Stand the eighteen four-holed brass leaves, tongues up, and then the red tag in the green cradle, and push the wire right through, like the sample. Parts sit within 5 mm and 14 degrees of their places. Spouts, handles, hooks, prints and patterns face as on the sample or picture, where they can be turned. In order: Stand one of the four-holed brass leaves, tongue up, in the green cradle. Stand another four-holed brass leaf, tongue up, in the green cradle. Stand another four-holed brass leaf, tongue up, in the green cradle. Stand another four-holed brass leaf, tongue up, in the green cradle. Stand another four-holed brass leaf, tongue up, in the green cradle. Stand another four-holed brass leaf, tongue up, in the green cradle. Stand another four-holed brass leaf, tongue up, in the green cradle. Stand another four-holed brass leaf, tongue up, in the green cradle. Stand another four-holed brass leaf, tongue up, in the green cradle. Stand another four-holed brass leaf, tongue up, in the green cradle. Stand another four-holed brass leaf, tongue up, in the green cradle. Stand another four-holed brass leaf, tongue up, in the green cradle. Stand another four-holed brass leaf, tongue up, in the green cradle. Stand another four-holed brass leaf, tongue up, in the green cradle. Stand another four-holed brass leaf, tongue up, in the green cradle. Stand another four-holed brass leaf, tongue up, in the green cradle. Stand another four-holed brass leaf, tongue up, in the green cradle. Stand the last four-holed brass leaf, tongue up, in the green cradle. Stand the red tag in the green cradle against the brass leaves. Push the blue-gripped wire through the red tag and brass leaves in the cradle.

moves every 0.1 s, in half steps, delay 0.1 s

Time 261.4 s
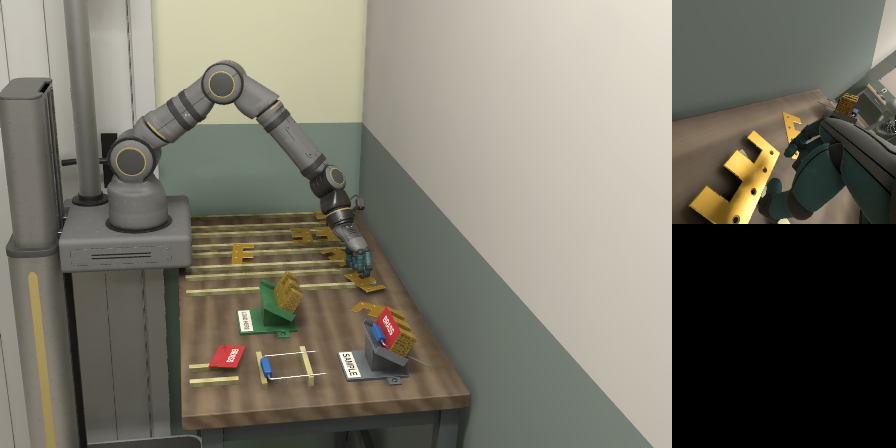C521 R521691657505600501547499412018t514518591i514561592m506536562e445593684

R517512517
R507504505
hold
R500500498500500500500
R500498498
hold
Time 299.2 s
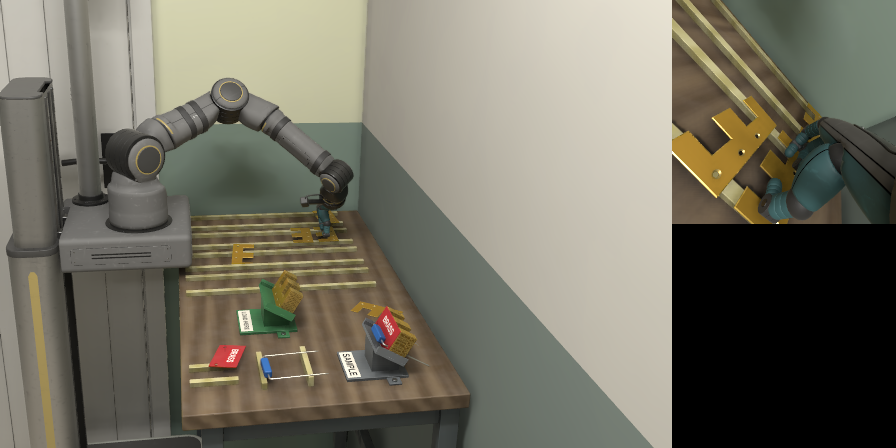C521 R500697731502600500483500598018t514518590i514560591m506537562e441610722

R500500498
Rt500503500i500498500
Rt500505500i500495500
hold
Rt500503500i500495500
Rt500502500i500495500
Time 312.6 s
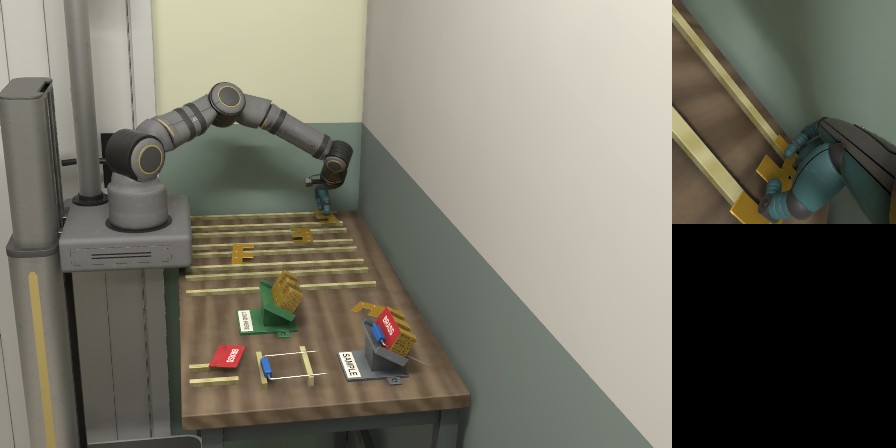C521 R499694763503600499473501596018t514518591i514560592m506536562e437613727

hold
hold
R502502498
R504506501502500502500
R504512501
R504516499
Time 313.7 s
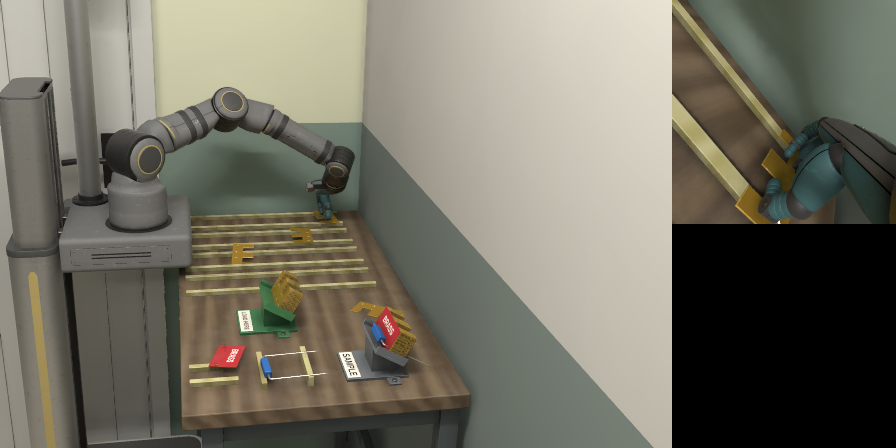C521 R500697763502600500473501596018t514518591i514560592m506536562e439616727

Rt501505500i501494500
hold
Rt500504500i501494500
Rt500503500i501494500
Ri501495500
Rt499499499i500499499
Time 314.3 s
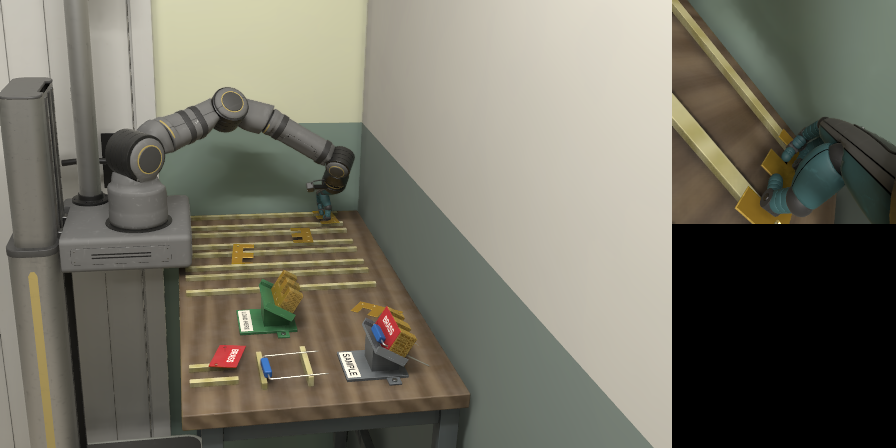C521 R500697763502600500473501596010t515522591i515553592m506536562e439616727

Rt500502498i500497498m500500499
Rt500505497i500495497m500500497
Ri501495497
Rm500500497
R500496498m500500497
R500494498
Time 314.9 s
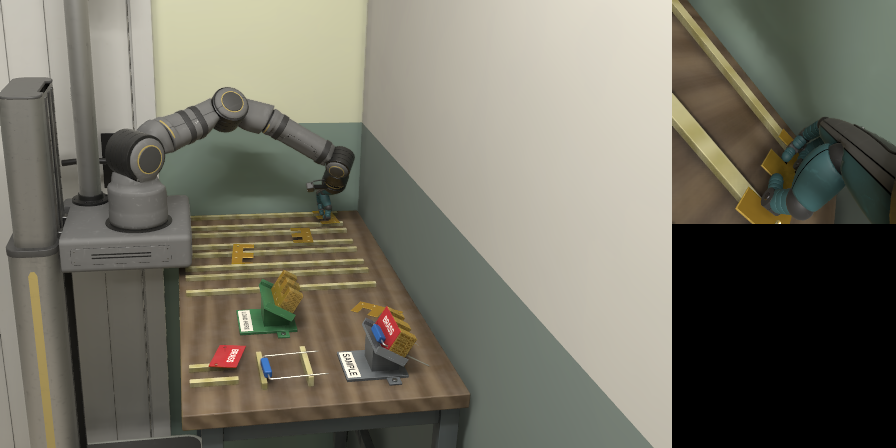C521 R500697763502600500473501596010t514523591i515553592m506536559e439616727

R500486498i501493497m500500497
R500480500
R500476500
R500474498m500500498
R500476498
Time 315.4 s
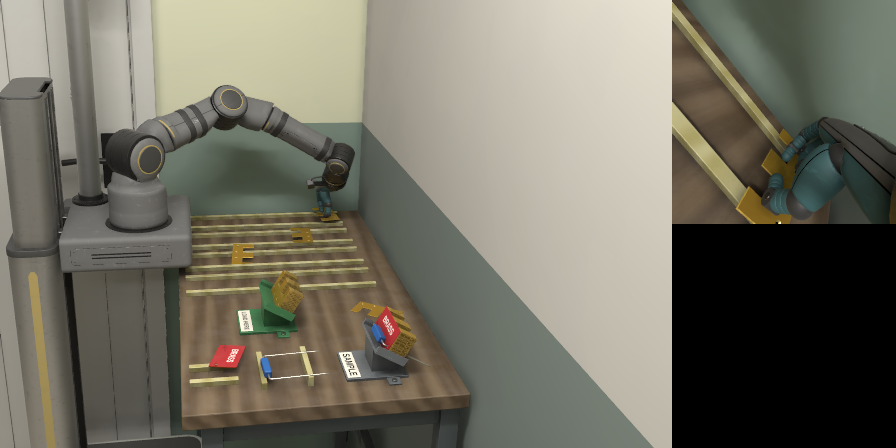C521 R500694763502600500473501596010t514523591i515554592m506536555e439615727

R500480498
R500486498m500501499
hold
hold
hold
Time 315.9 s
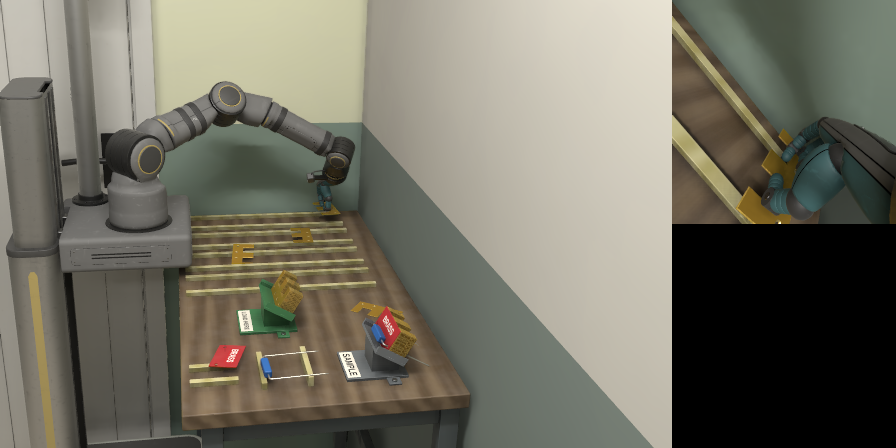C521 R500691763502600500473501596010t514523591i515554592m506537553e438613726

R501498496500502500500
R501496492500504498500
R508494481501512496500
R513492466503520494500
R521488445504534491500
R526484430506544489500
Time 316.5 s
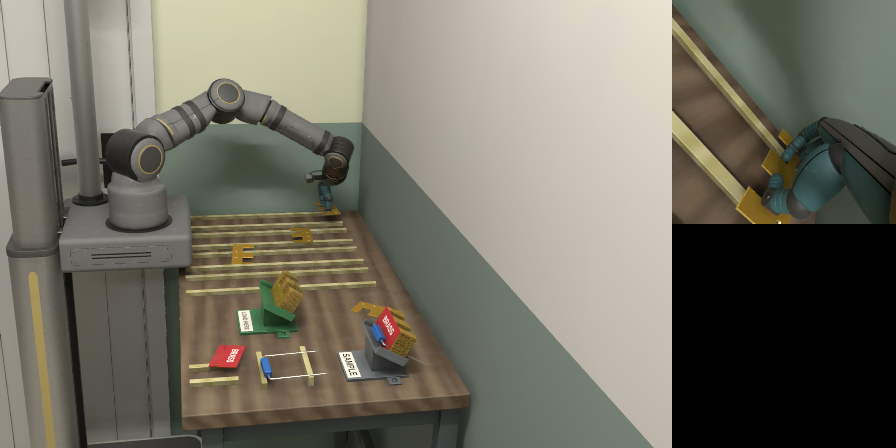C521 R501690760504600500479501598010t514523591i515554592m506537553e437610726

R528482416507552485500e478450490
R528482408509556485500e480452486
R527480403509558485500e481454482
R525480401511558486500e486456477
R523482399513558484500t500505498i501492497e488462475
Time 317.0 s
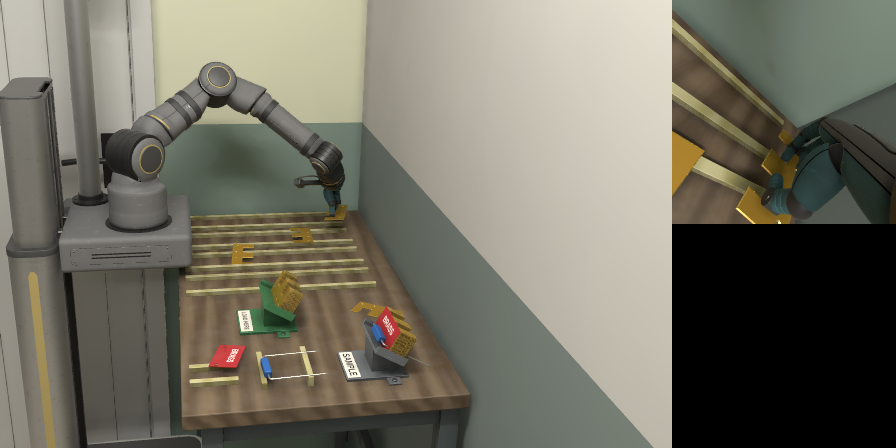C521 R507687743515599503517495598009t514523590i515552591m506537553e433600723

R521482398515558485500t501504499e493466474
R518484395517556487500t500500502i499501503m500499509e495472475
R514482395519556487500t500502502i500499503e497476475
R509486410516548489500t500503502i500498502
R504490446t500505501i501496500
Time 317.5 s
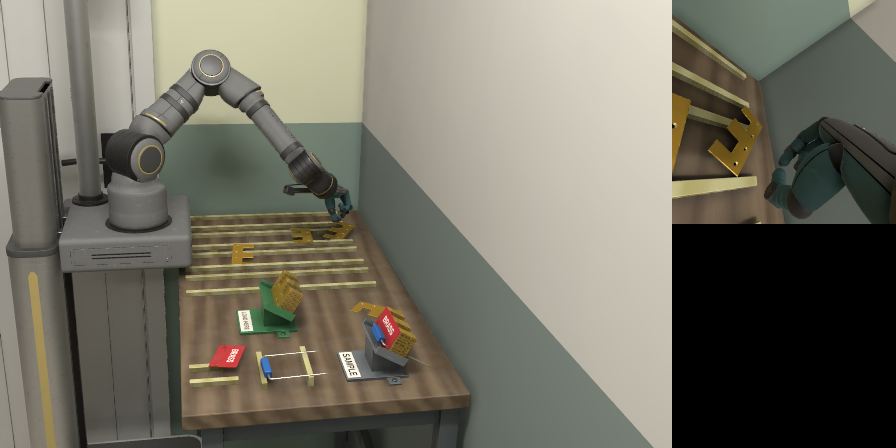C521 R512683720527596505556480580001t515528590i516546591m506536560e431593718

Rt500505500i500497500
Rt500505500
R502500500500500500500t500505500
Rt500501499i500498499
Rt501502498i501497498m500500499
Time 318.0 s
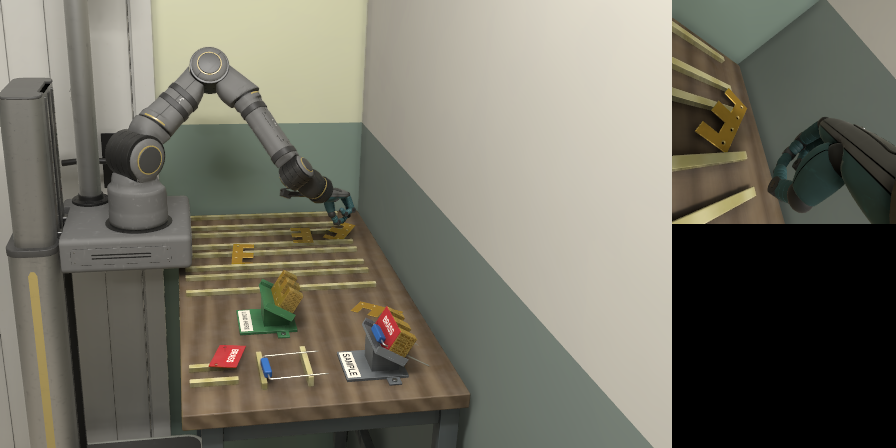C521 R513681713531595506565474572000t514534591i516543592m506536562e431591716

Rm500500498
Rm500500497
Rt500502499
Rm500500498
hold
Rm500500499
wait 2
R500500502500498502500t500501499i500498499
R498502512499494504500t500496500i499504500m500500501
R496508534498484510500t499489501i498514500m499500503
R493516558499474518500t499486500i497517500m499500504
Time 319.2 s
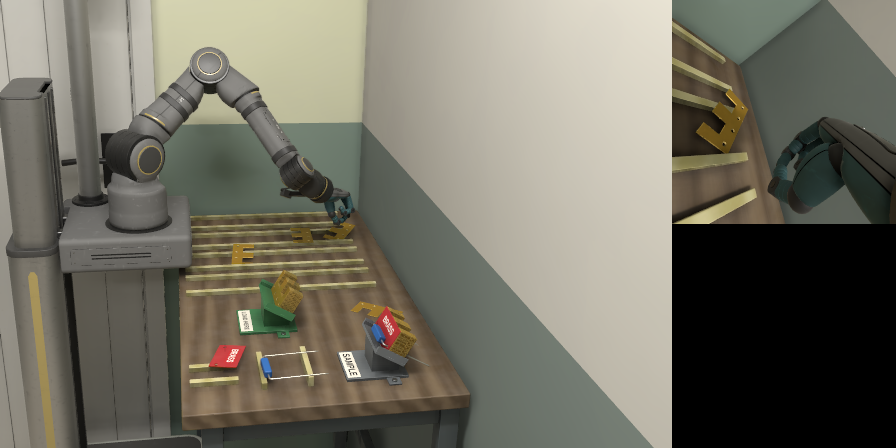C521 R513682714530595506564475573000t515533590i516543592m506536558e431591716

R492528584499464528500i498513500
R490536598500458533500e529546518
R489546590502460531500
R490552571503468525500
R494542542503480517500t500499500
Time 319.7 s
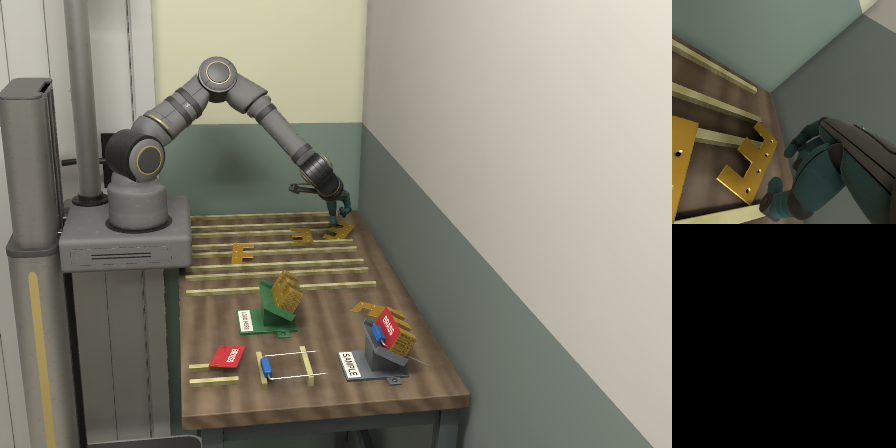C521 R510688732509599510547486587017t514519590i514560592m505536562e436598719

R497526524502490511500
R499510508501496504500
hold
hold
hold
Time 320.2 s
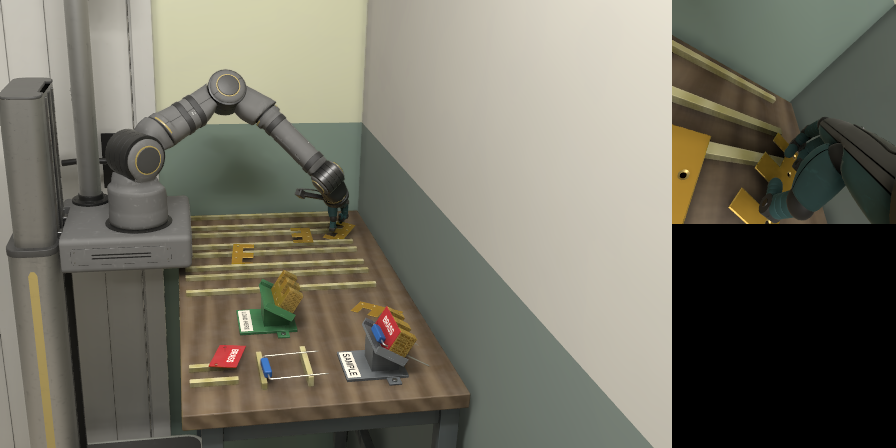C521 R509694738500599512540489591017t514518590i514560592m505536562e439604719

R502502500
R502506500
R502512500
R500516500
R500514500
R500512500502500498500
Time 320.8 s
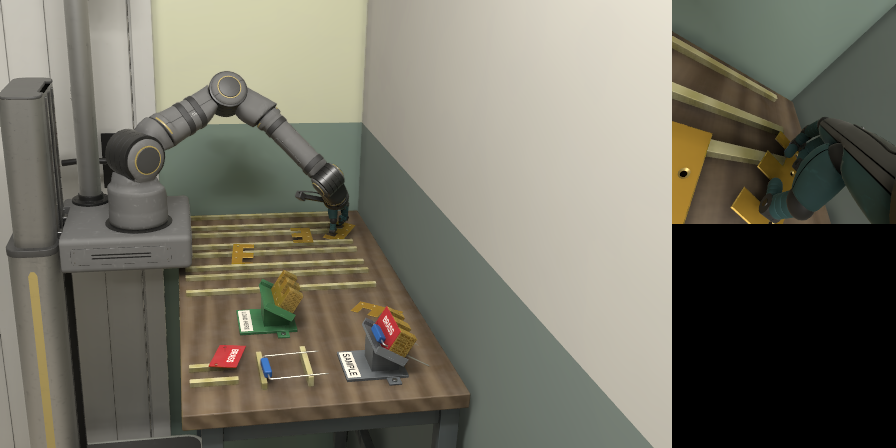C521 R509696738500599512540489591017t514518590i514560592m505536562e440606720

hold
hold
hold
hold
Rt501505500i501495500
hold
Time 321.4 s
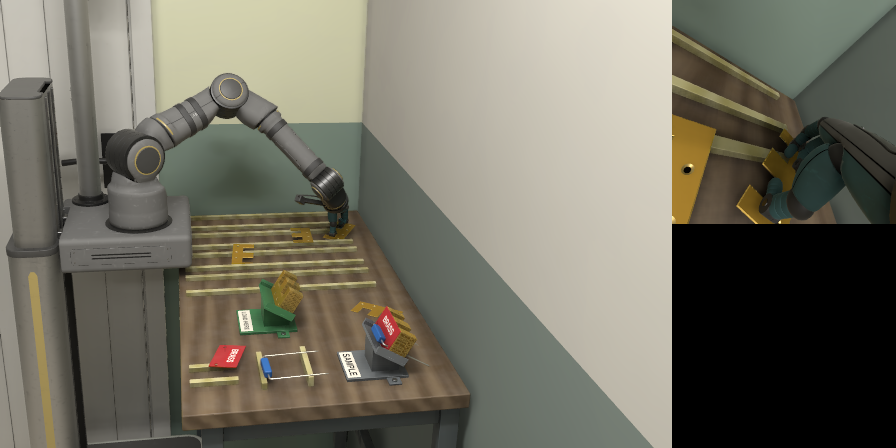C521 R509698738501599513539488591017t514518590i514560592m505536562e441606719

Ri501495500
Ri500495500
Rt500501500i500495500
Rt500499500i500499500
Rt500500499i501498499
Rt500502499i501497498m500500498
Rm501500497
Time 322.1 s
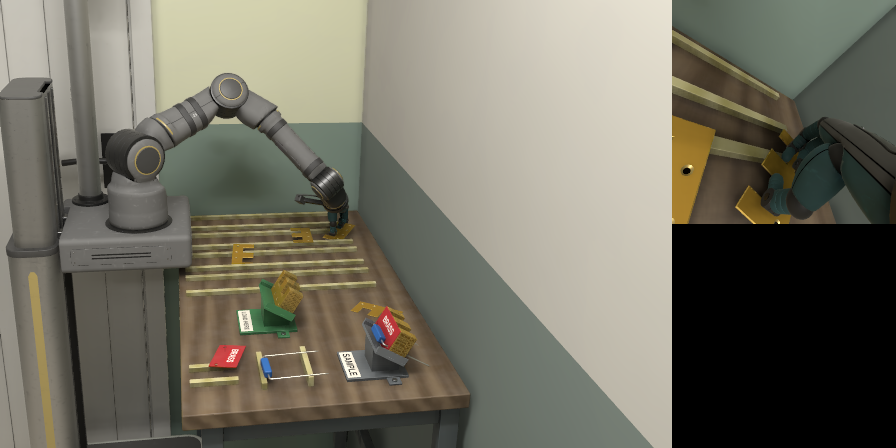C521 R509698739501599513539488591010t514522590i515554592m505536562e441606719

Rt500504499i500495498
R502496498i500494498m500500497
R502494498t500505498i501493497
R500488498i501492497m500500497
R501482496
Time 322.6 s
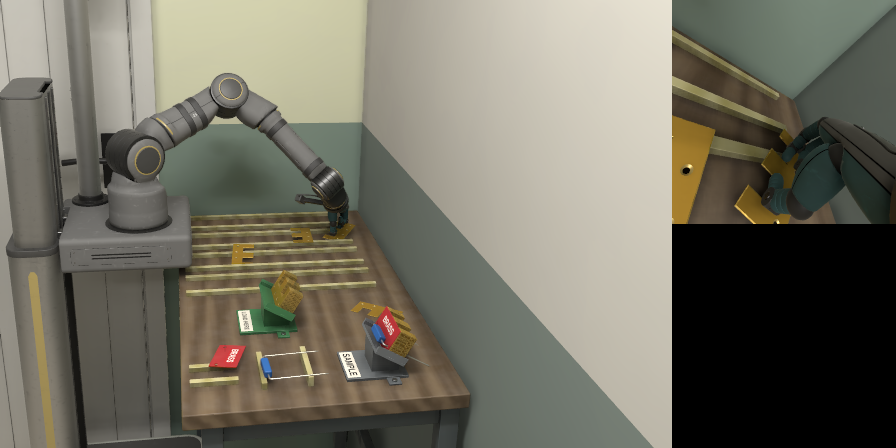C521 R509697739501599513539488591009t514523591i515554592m505536558e441606719

R501476494
R501474494t500506497m500500498
R501476494
R501480496
R501486496m500501498
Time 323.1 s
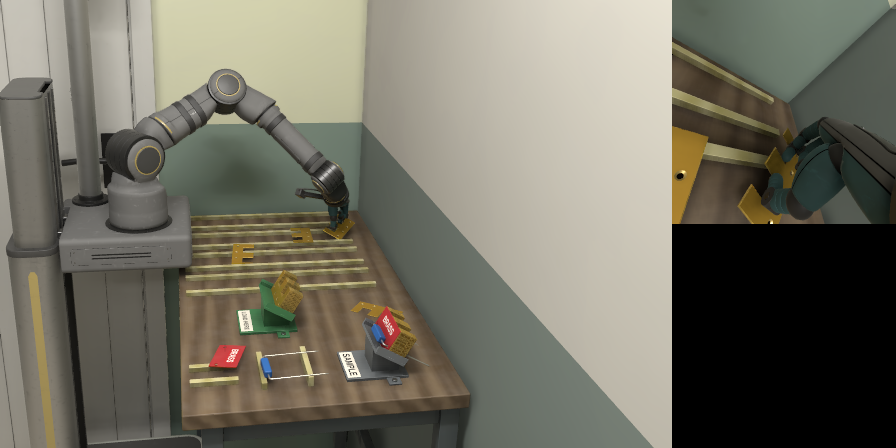C521 R509693738501599513540488591009t515523591i515553592m505536555e439604719

Rt501504499i501496499
Rm500501499
Rt500500502i500499503m500499510
Rt500502502i500498503m500499510
Rt500503502i500498502
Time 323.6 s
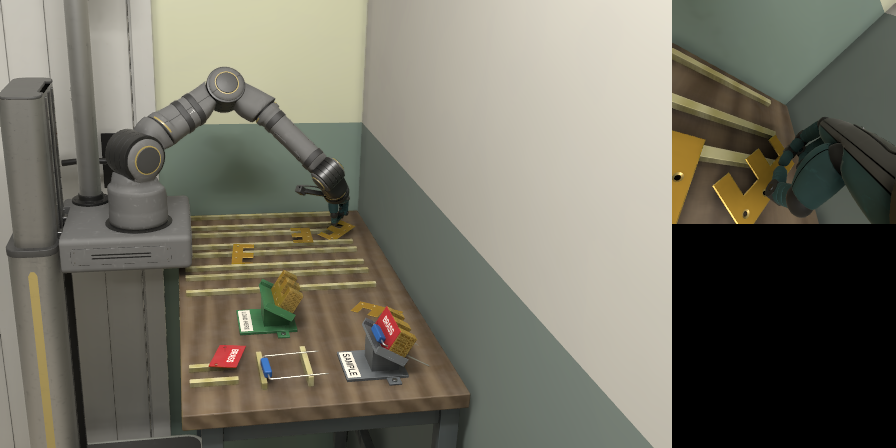C521 R509691737501599513540488591000t515530589i516545590m505537555e439603719

Rt500504501i500497500
Rt500505500
Rt500505500
Rt500501499i501497499m500500499
Rt500502498i501497498m500500498
Rm500500497
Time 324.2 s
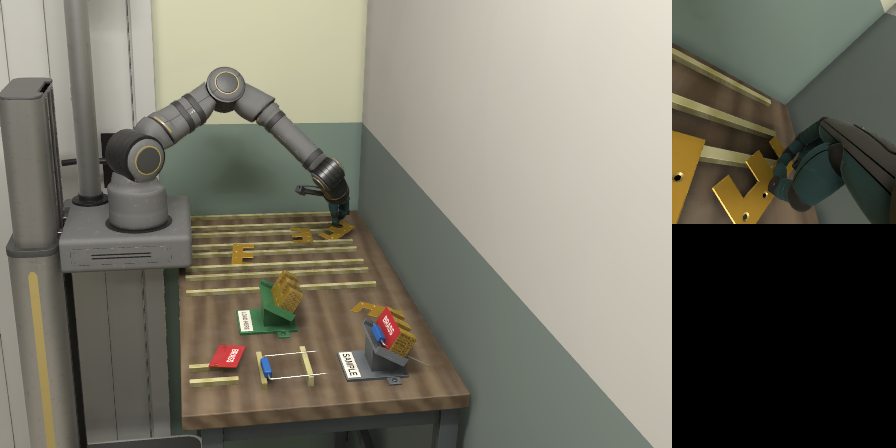C521 R509691738501599513539488591000t515534591i516543592m505536562e439603719

Ri500497498m500500497
hold
Rm500500498
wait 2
Rt500502499i500499499
Rt500496500i499505500m500500501
Rt499488501i498514500m500499503
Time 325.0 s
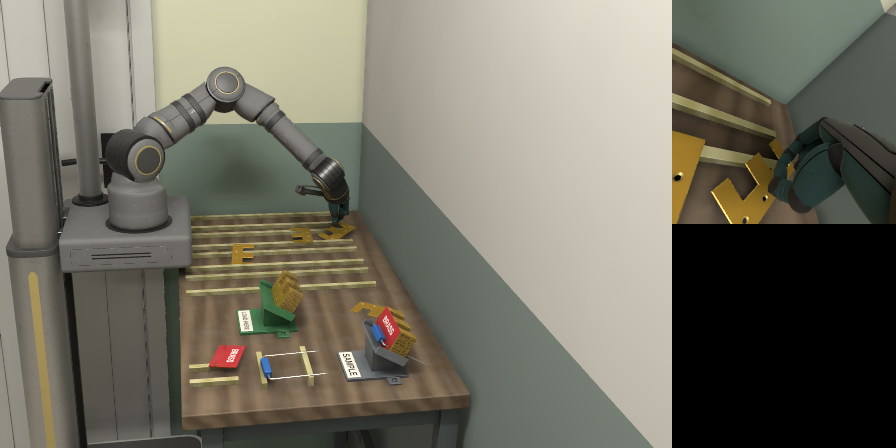C521 R509691738501599513539488591000t515533590i516543592m506536558e439603719

Rt499486501i498517500
Rt499488501i498513500m500500502
Rt500494500m500501502
Rt500498499i500502500
hold
R500500498500502500500
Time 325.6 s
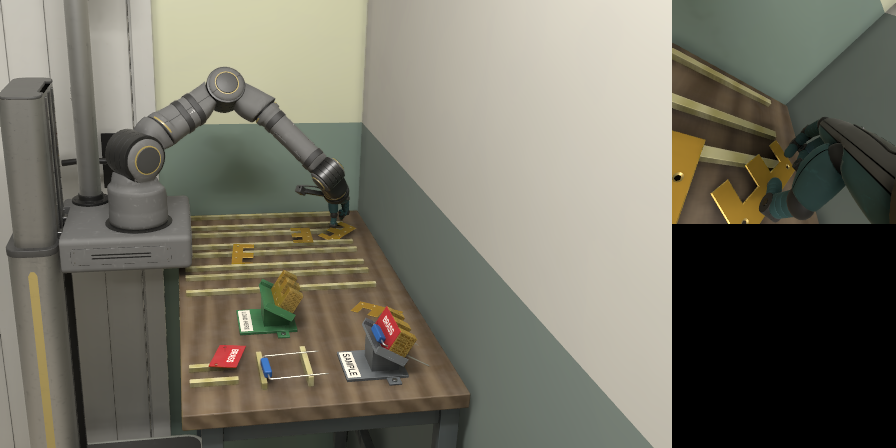C521 R509691738501599513539488591017t514519591i514560592m506536562e439603719

R498502500500504502500
R498506500500510502500
R496510501501516504500
R493514503501522504500
R493518503501522506500
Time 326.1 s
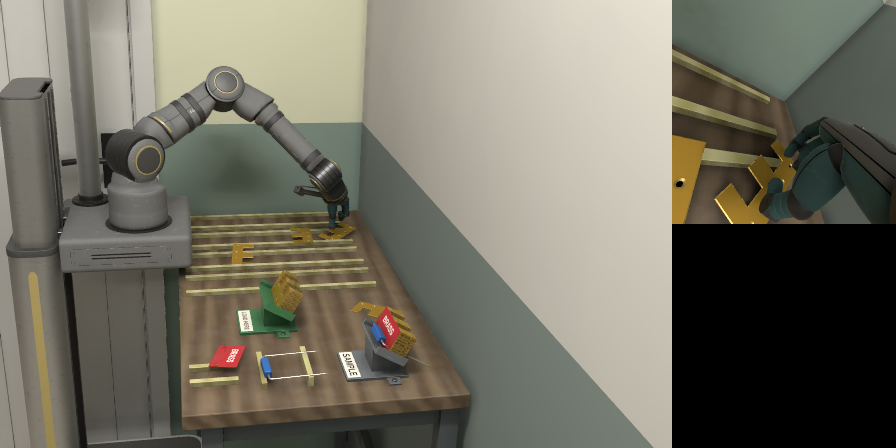C521 R509693738500599513546488588017t514519590i514560592m506537562e438602719

R493518503499522504500
R496518501499518504500
R497516504500512502500
R498512502502506502500
R500508500
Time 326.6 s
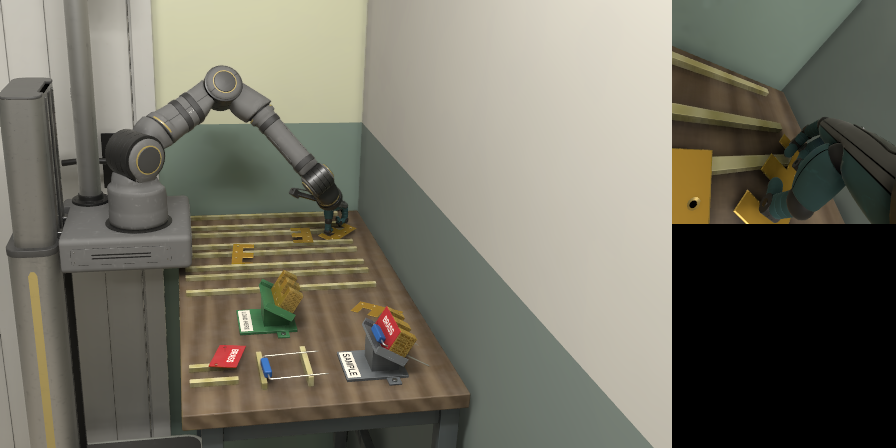C521 R507697739499599513558490581017t514519590i514560592m506537562e437602721

hold
hold
hold
Rt501504500i501495500
Rt501505500
Ri501495500
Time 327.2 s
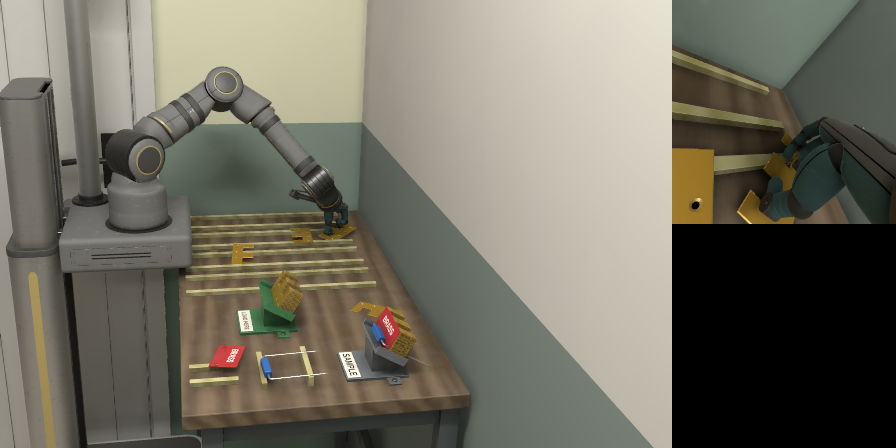C521 R507697739498599514558490581014t514520590i515558592m506537562e437603721

Ri500495500
Ri500495500
Rt500498500i500499500
Rt500501499i500498499m500500499
Rt500504498i501496497m500500497
Rt500505498i501495497
Rt500505498i501493497m500500497
Rt500506498m500500497
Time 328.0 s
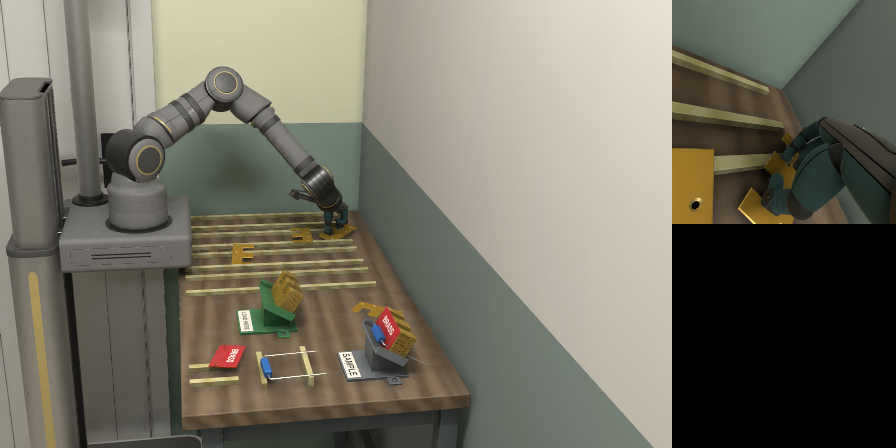C521 R507697739498599514558490581010t514523590i515554592m506537559e437603721

hold
Rm500500497
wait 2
R500496500m500500498
R500492500
R500488500
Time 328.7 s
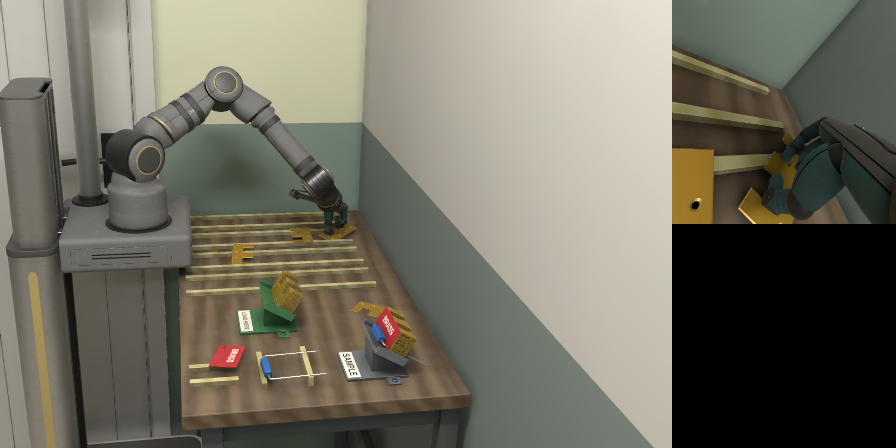C521 R507697739498599514558490581010t514523591i515554592m506537555e437603721

R500484498m500501499
R500482498
R500478498
R500478498
R500480498
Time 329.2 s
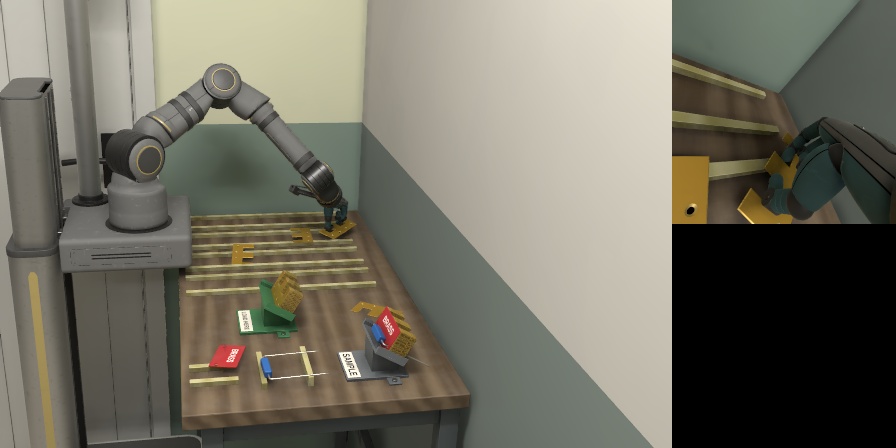C521 R507694739498599514558490581010t514523591i515554592m506538553e436601720

R500484498
R500488498
hold
hold
hold
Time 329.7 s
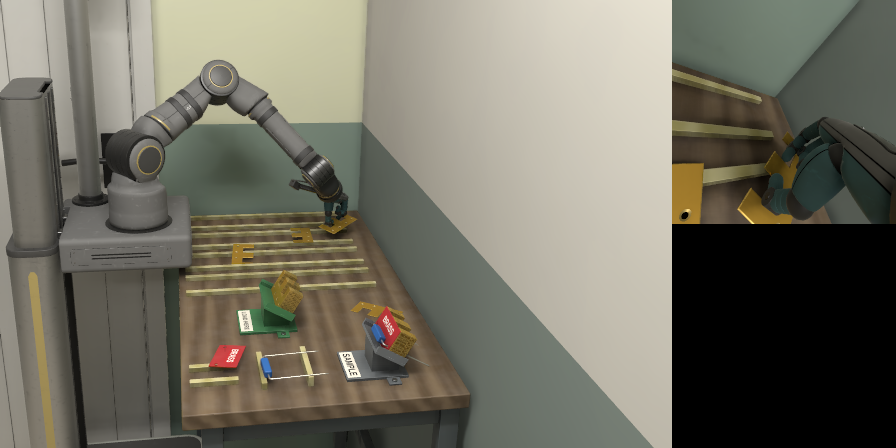C521 R507691739498599514558490581010t514523591i515554592m506538553e435599720

R501498496500502500500
R501498492500504498500
R506494481499510496500
R508490467499516494500
R512486449502524490500e491484494
R513484433502530488500
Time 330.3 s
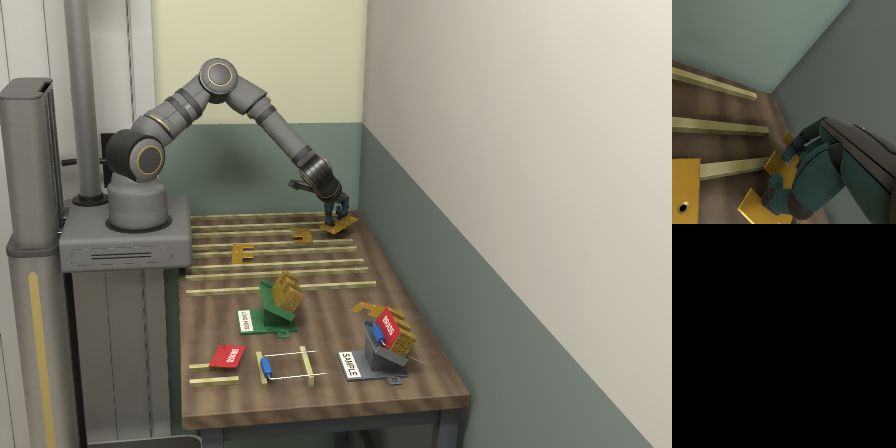C521 R508690736501599513562489578010t514523591i515554592m506538553e434597719

R513480423503536484500
R514480417503538484500
R510480414505540485500
R509480412507540485500e494486491
R507480412509540485500
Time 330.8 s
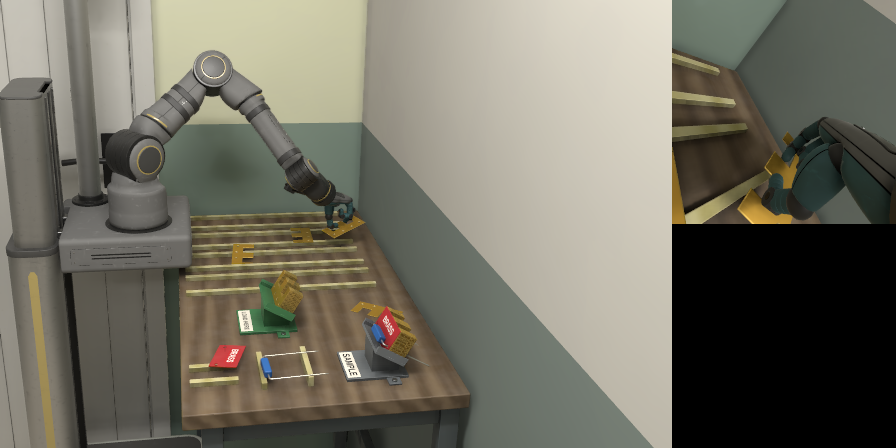C521 R511686720515598514578479558010t514523591i515554592m506538553e432592716

R504480413509540485500
R502482413509540485500
R500482413511540486500
R496482412513540486500e503496493
R494482413513540486500e503498493
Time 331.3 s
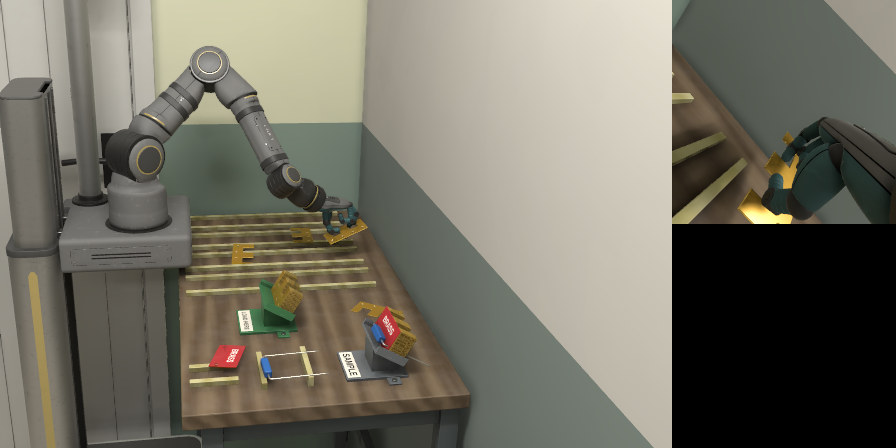C521 R513682701531594514589467530010t514523591i515554592m506538553e432590714

R492482413515538487500e506498491
R490482415515538487500e507498485
R488482412517538487500e508496481
R484482413518538489500e508496481
R482482415520538490500
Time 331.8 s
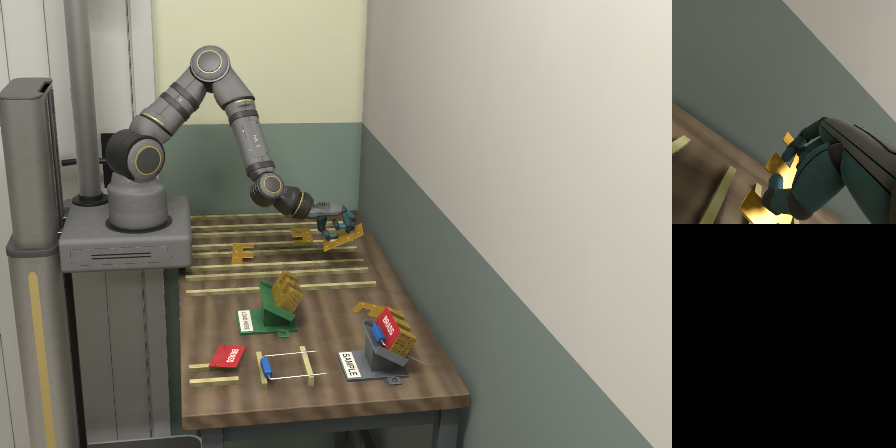C521 R511678681544589513590456499010t514523591i515553592m506538553e433589711

R480482415521538488500
R477482416523538488500
R475482416523536488500
R475482418525536488500
R473482419527536489500e508492469
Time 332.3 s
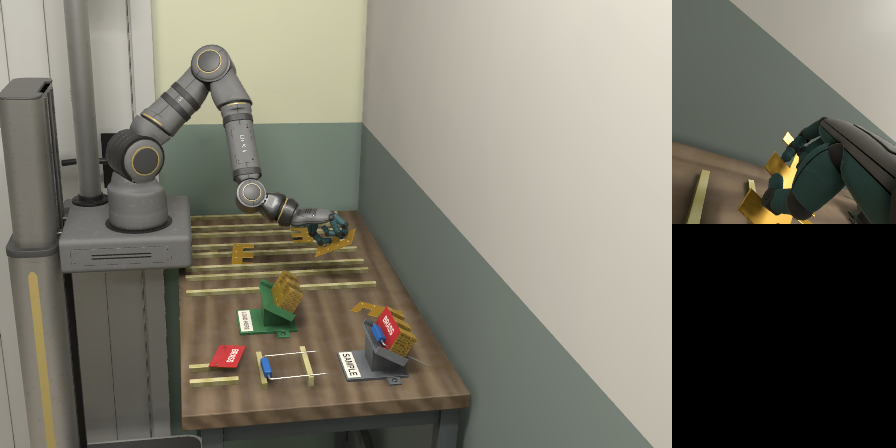C521 R507674663556582513580451466010t514523591i515553592m506538553e435588705

R470484421527534489500e506492469
R468484423528534491500e502490466
R468484425528532491500
R465482426531532490500
R465482428531532490500
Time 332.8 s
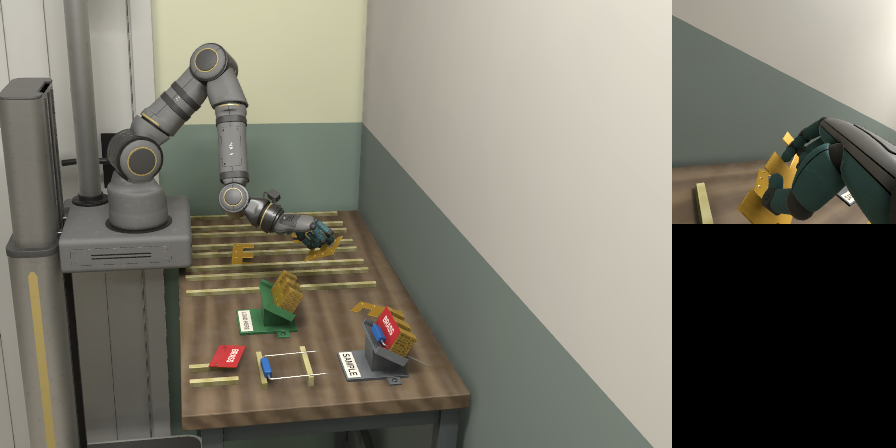C521 R500670645566574514563456437010t514523591i515553592m506538553e436586697

R464482430532530490500
R464484434534530490500
R463484436534528490500
R463488438534528490500
R462492442534526492500e488490465
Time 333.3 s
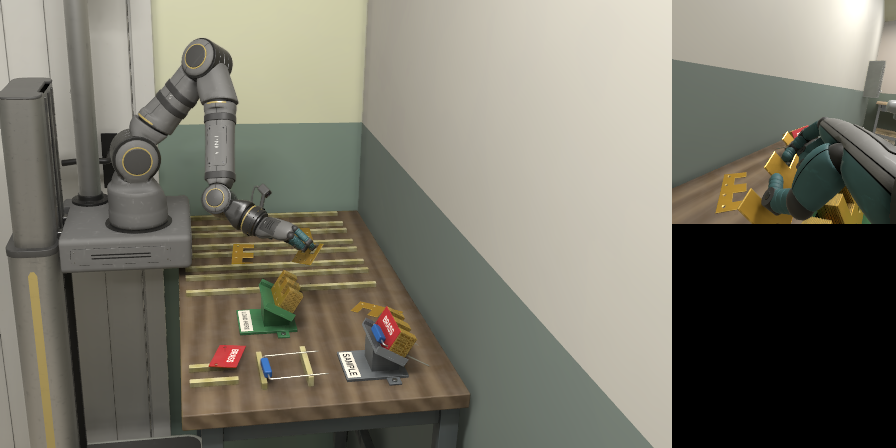C521 R493666630575565515543471415010t514523591i515554592m506538553e434581688

R463502446536524493500e496498467
R467512451534522492500
R473518458530518493500
R479520470523514494500
R487516481515508497500
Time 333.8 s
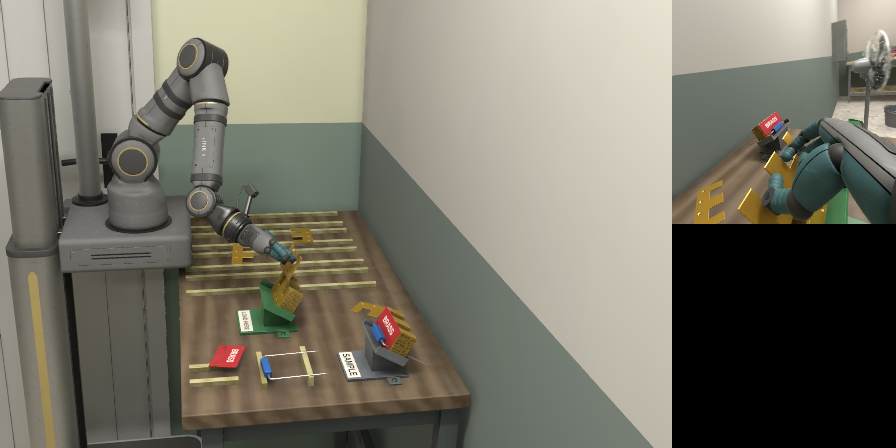C521 R485666618581556517525493403010t514523591i515554592m506538553e433581680

R492510490
hold
hold
hold
hold
hold
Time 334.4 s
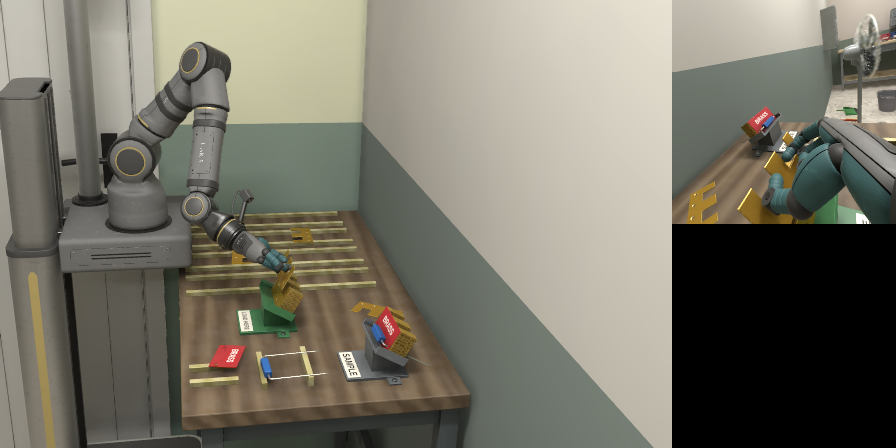C521 R483669616583553518522499402010t514523591i515554592m506538553e435582677

hold
R502500500
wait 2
R500506500502500500500
R498512500
R494524499
R494532499
R492538499
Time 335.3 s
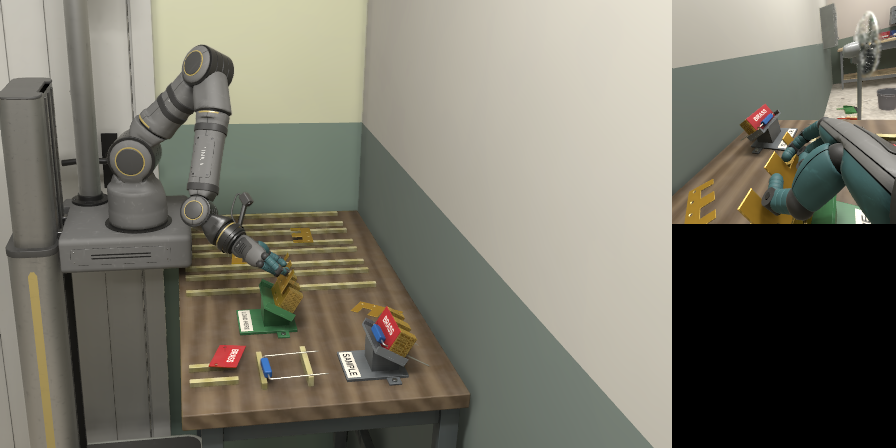C521 R482671616583553518522499402010t514523591i515554592m506538553e436584677

R490538498502502500500t500507496i501494498
R492534499
R494526499
R496516499
R498510500t501504498i501495498
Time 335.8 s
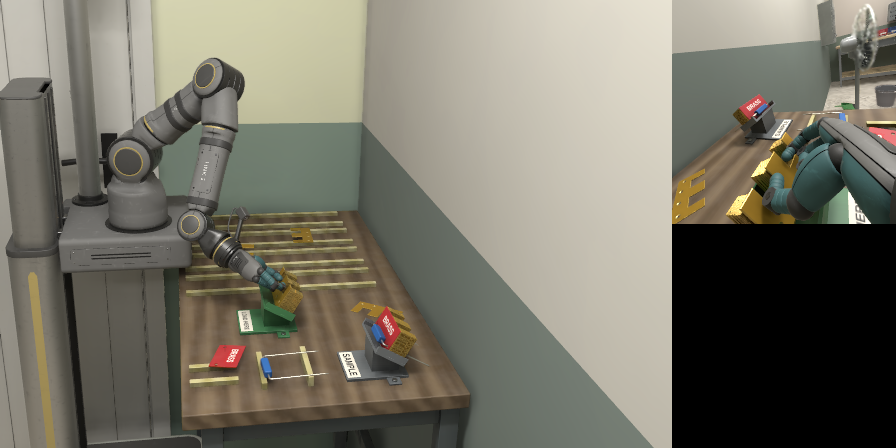C521 R481679615583553518521500402010t514523591i515554592m506538553e442590674

Rt500502499i500498499
Rt500499500i500501500
Ri500502500
Rt500497500i500503500
Rt499496500i499505500m500500501
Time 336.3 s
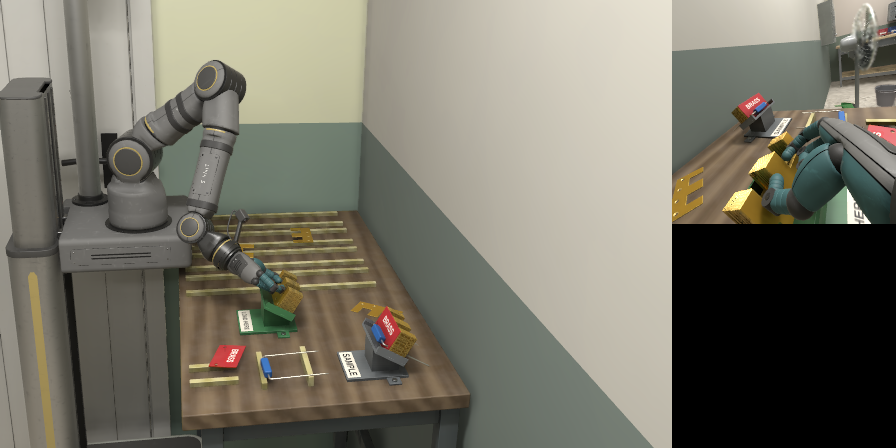C521 R480680615583553518521500402011t514522591i515555592m506538553e443591673

Rt499496500i499505500m500499504
Rt500498500m500498506
Ri500502499m500499506
Rm500500505
hold
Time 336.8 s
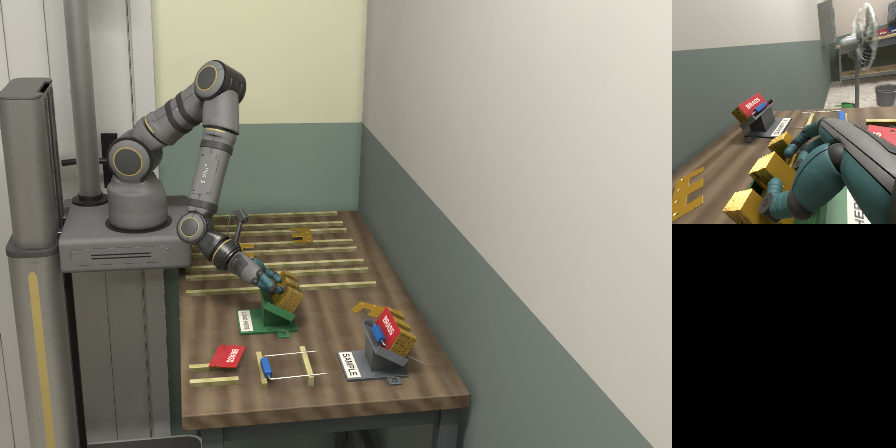C521 R480680615583553518521500402017t514518591i514561592m506536559e443591673

hold
R498488500m500500501
R494474499e484482511
R488456498
R482442497
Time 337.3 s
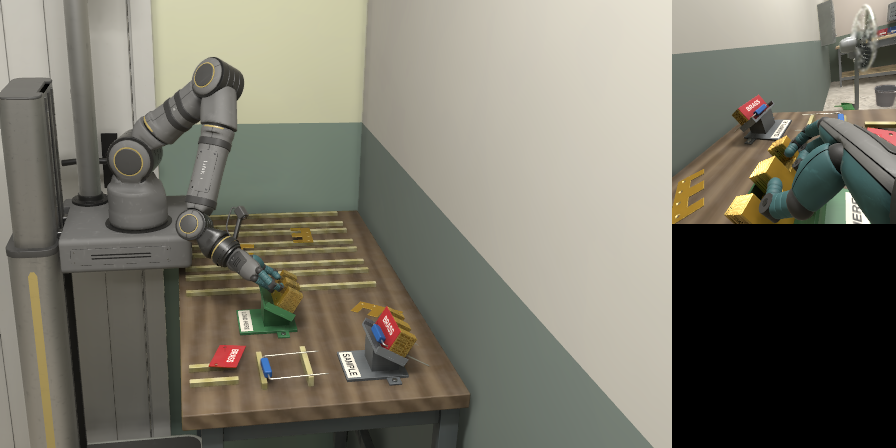C521 R480677615583553518521500402017t514518591i514561591m506536562e442589674

R480434496
R480432496
R484444497
R488458498
R494476499
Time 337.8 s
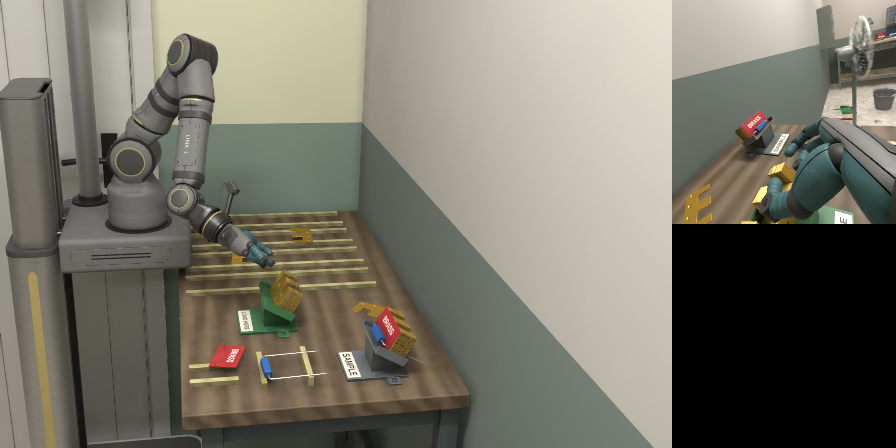C521 R476664615583553518521500402017t514518591i514561591m506536562e428578676

hold
hold
hold
B500499500
B502490500
B505475500
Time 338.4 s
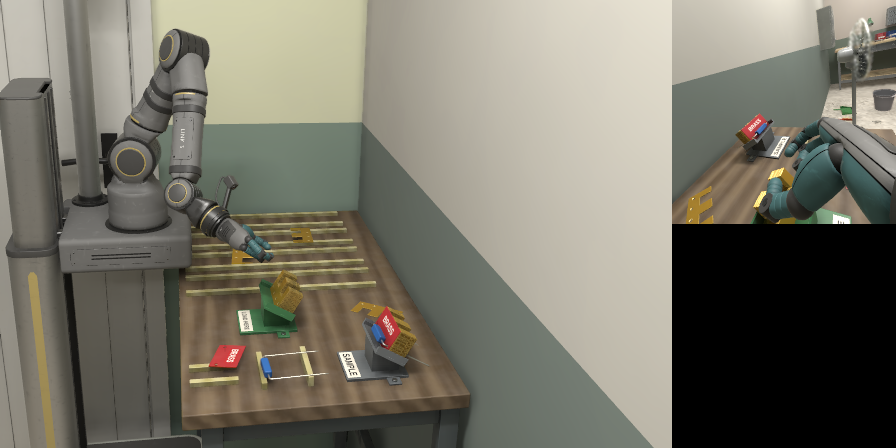C521 R475661614583553518521500402017t514518591i514561591m506536562e424576677

B507461501
B508455501
B508458500
B506470500
B502486500
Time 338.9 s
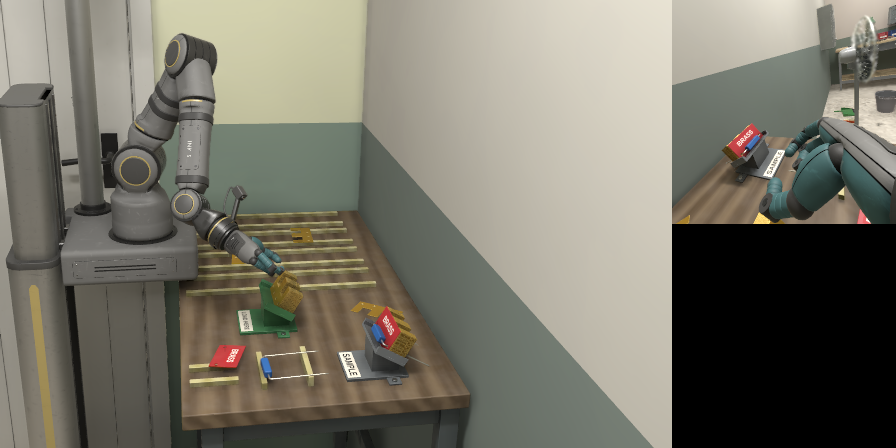C521 R482662597583553518521501402017t514518591i514561591m506536562e431576660

hold
hold
hold
hold
hold
